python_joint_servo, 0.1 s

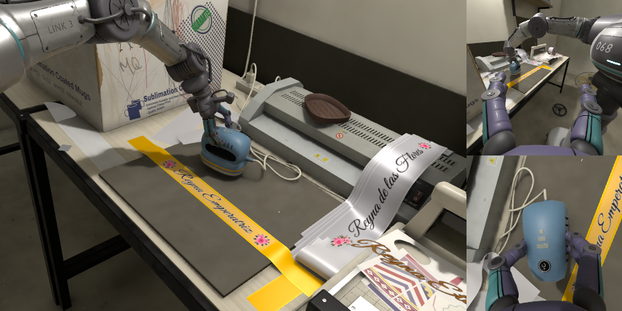R joints 98 20 -19 49 -21 -41 -162, 394 -468 93, -3 -52 -85, -91 36 -19, 34, tips 0 -22 95, 8 23 97, -8 24 96. L joints 126 37 22 99 39 -75 -45, 307 83 295, -26 -96 -7, -97 26 -2, 83, tips 0 50 96, 8 -49 97, -8 -49 97. Torso joints 331. Camera -348 -469 534, 83 -2 -55, 4 -99 10
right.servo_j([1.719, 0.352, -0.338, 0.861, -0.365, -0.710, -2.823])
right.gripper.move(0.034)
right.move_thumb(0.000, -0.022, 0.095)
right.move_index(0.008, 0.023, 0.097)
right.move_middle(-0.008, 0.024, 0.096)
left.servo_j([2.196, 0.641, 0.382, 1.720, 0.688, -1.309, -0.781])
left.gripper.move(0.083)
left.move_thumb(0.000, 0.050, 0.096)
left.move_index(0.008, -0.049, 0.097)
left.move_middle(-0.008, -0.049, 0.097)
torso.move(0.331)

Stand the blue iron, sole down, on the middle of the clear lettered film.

right.servo_j([1.905, 0.313, -0.405, 1.130, -0.403, -0.622, -2.801])
right.gripper.move(0.020)
right.move_thumb(0.000, 0.014, 0.073)
right.move_index(0.008, -0.009, 0.083)
right.move_middle(-0.008, -0.008, 0.082)
left.servo_j([2.197, 0.642, 0.381, 1.722, 0.688, -1.309, -0.782])
